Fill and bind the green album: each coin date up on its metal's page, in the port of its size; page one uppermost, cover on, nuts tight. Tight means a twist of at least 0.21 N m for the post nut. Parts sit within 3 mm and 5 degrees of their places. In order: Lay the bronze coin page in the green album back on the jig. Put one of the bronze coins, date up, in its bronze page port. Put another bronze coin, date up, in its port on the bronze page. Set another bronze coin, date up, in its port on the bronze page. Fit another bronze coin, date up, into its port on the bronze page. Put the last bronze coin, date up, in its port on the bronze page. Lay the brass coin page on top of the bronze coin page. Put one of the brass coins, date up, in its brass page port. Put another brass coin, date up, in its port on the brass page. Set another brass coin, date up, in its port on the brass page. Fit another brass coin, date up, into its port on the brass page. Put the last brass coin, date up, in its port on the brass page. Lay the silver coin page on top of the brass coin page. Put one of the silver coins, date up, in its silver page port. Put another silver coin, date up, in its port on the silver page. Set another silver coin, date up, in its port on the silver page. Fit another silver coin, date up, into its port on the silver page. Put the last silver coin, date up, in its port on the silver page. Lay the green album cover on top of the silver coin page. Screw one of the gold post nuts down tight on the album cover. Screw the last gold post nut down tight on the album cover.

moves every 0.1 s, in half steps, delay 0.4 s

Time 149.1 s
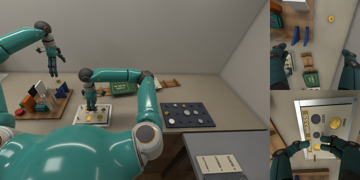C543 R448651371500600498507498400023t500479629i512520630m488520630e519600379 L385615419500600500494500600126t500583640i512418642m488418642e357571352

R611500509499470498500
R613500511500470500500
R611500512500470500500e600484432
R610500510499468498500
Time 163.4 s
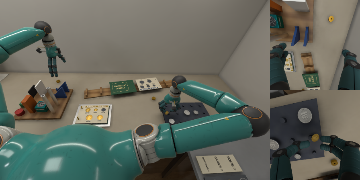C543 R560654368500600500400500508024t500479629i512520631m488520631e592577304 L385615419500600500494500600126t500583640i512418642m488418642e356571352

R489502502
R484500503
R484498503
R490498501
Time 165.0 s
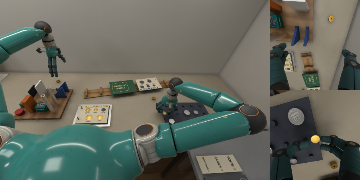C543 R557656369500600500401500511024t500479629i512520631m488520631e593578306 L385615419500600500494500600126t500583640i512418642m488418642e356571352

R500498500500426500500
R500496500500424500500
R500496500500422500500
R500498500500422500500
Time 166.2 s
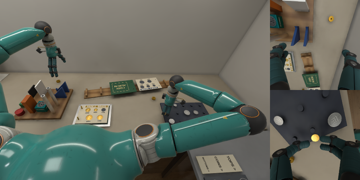C543 R557654369500600498469498405023t500479630i512519631m488520631e593579306 L385615419500600500494500600126t500583640i512418642m488418642e357571352

hold
hold
hold
R498510501
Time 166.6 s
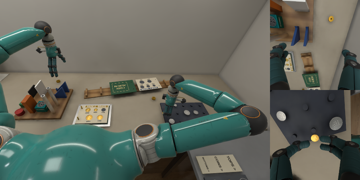C543 R558653368500600498479498402023t500479630i512519631m488520631e593579305 L385615419500600500494500600126t500583640i512418642m488418642e357571352

R496518501
R496522501
R498520501
R500520500
R500516500
R500510500
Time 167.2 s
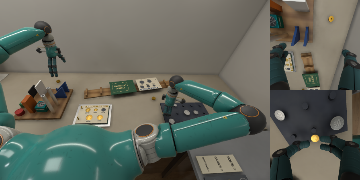C543 R557655369500600498479498402023t500479630i512519631m488520631e593579306 L385615419500600500494500600126t500583640i512418642m488418642e357571352

hold
R500500500
hold
hold
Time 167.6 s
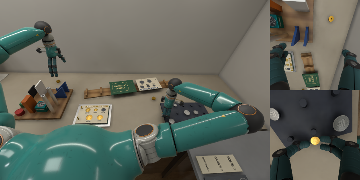C543 R557659369500600498479498402023t500479630i512519631m488520631e593580308 L385615419500600500494500600126t500583640i512418642m488418642e357571352

R500502500
hold
R500504500
R500504500
R500504500
R500504500
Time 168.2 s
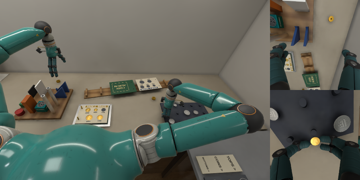C543 R557660369500600498479498402023t500479630i512519631m488520631e593580308 L385615419500600500494500600126t500583640i512418642m488418642e357571352

hold
Rt500501500
hold
R500502500
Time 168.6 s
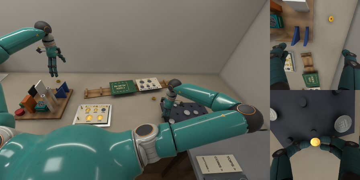C543 R557660369500600498479498402023t500479629i512519631m488520631e593580308 L385615419500600500494500600126t500583640i512418642m488418642e357571352

Rt500504500i500495500m500496500
Rt500505500m500495500
R500504500i500495500m500495500
Rt500499500i500499500m500499500
Rt500501499i500498499m500498499
Rt500503498i500496498m500497498
hold
R500500500499498498500t500504498i500495498m500497498
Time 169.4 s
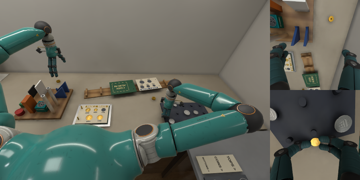C543 R557660369500600498479498402018t500482630i512517631m488517631e593580308 L385615419500600500494500600126t500583640i512418642m488418642e357571352

R500484500
R501466504
R510466523m500497499
R519478547
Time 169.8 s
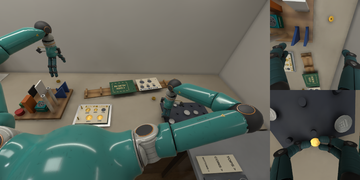C543 R557660369500600498479498402017t500482629i512517630m488516631e593580308 L385615419500600500494500600126t500583640i512418642m488418642e357571352

R528492569
R530500574
R519510550
R507516518
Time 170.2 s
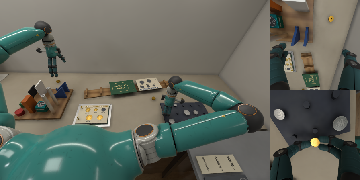C543 R558655371500600498480498402017t500482629i512516630m488516630e593580308 L385615419500600500494500600126t500583640i512418642m488418642e357571352

R500516500
R499514498
R500512500
R500510500
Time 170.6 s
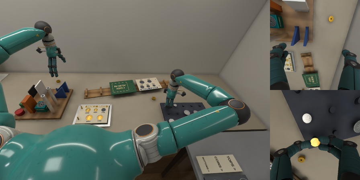C543 R563655384500600497480497402017t500482629i512516630m488516630e592584318 L385615419500600500494500600126t500583640i512418642m488418642e357571352

Ri500497499
hold
R500494500
R496484498
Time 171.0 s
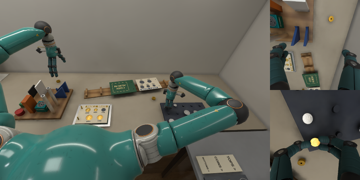C543 R563658384500600498480498402016t500482629i512515630m488516630e592585318 L385615419500600500494500600126t500583640i512418642m488418642e357571352

R476472497t500505498
R451468492
R424474489
R404484488
